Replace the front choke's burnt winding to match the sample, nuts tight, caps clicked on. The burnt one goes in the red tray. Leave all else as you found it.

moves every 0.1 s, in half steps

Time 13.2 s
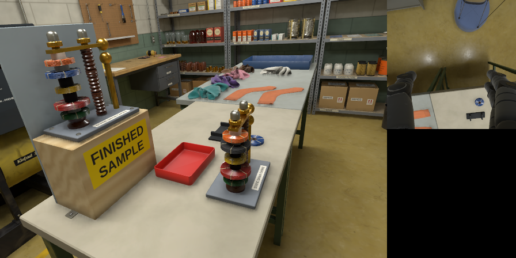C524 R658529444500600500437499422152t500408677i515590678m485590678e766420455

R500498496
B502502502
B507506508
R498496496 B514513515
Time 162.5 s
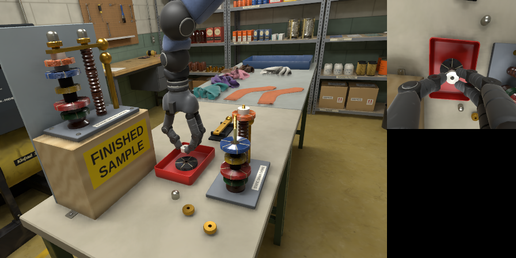C524 R489588416499600500590500456017t500478676i515519678m485518678e579434419

R526402470
R536404462
R545410455
R549418449
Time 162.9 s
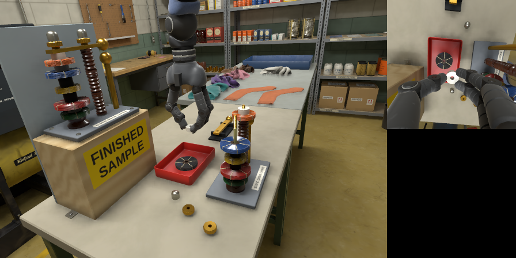C524 R497568408499600500590501456017t500478676i515519678m485518678e592423417

R551424445
R556426440
R560430438
R564438434e557468486
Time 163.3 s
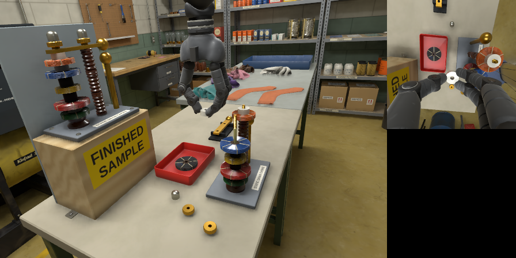C524 R508553397499600500590501456017t500478676i515519678m485518678e606414414

R566446432e553472487
R562462436e546482493
R553478445
R534500462
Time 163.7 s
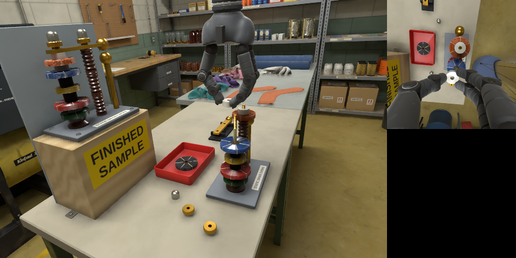C524 R521545384499600501590501456017t500478676i515519678m485518678e617409412

R517512479
R507512492
hold
hold
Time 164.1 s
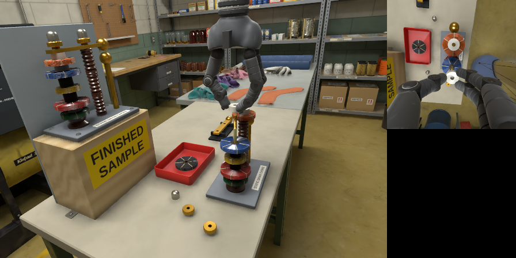C524 R523547382500600500590500456017t500478676i515519678m485518678e617410413

hold
hold
R500504498
R500510498
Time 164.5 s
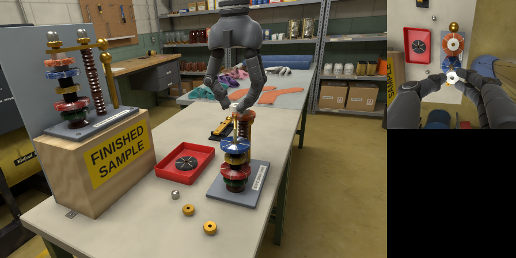C524 R523547381500600500590500456017t500478676i515519678m485518678e617410413

R500512498
R502510498
R502510498
R502508498
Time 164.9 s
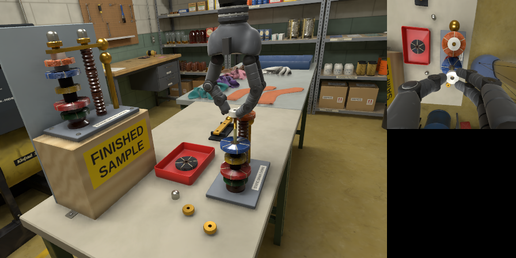C524 R523551382500600500590500456017t500478676i515519678m485518678e615411414

hold
hold
R504498496
hold
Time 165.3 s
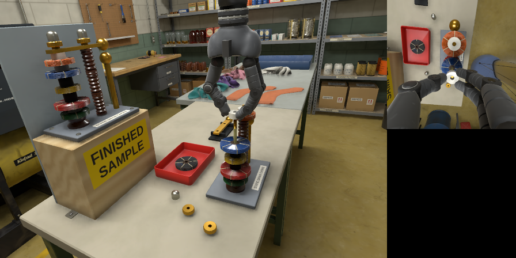C524 R523551381500600500590500456017t500478676i515519678m485518678e615412414

hold
R502496498
R502500498
R502508498
R502520498
